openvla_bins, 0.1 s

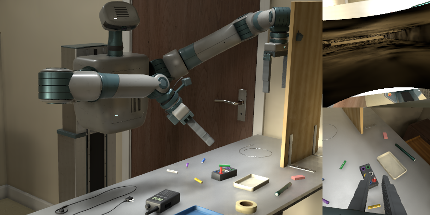R 157 108 1802, 67 68 28, 18 21 -96, 26. L 427 -76 2003, -2 98 21, -66 15 -74, 128. Camera 629, 2 -98 -21

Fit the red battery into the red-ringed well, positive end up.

done
